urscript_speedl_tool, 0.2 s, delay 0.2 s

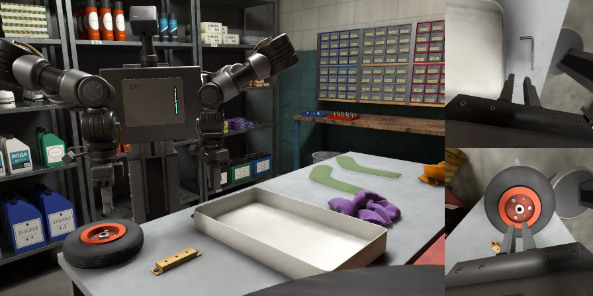R -300 338 829, 0 100 0, -23 0 97, 14. L -35 367 1064, 1 100 0, -58 0 82, 20. Base. Camera 460, -1 23 97, 100 3 0

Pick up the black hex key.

speedl(in_tool([0.000, 0.000, 0.000, 0.00, 0.00, 0.00]), a=5) # right
rq_move(223) # right
speedl(in_tool([0.020, 0.062, 0.087, 0.01, -0.01, -0.45]), a=5) # left
rq_move(208) # left
set_base([0.000, 0.000, 0.00])
